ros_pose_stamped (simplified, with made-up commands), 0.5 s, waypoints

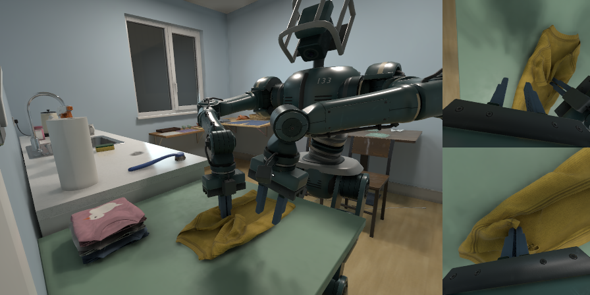R 519 -32 860, -1 1 -100, -93 36 1, 3. L 530 118 926, 0 -21 -98, 1 -98 21, 34. Base. Camera 897 369 1182, -66 -71 -23, -72 69 -5
right_pose: {position: {x: 0.5193, y: -0.0320, z: 0.8597}, orientation: {x: 0.564, y: -0.825, z: -0.005, w: 0.000}}
right_gripper: {position: 0.0029}
left_pose: {position: {x: 0.5296, y: 0.1178, z: 0.9260}, orientation: {x: 0.994, y: 0.003, z: 0.001, w: 0.106}}
left_gripper: {position: 0.0342}
base: {forward: 0.0000, left: 0.0000, turn_left: 0.000}

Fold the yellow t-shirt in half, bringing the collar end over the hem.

right_pose: {position: {x: 0.5195, y: -0.0390, z: 0.8797}, orientation: {x: 0.520, y: -0.854, z: -0.028, w: 0.017}}
right_gripper: {position: 0.0052}
left_pose: {position: {x: 0.5291, y: 0.1174, z: 0.9259}, orientation: {x: 0.994, y: 0.004, z: 0.002, w: 0.107}}
base: {forward: 0.0005, left: -0.0002, turn_left: 0.000}
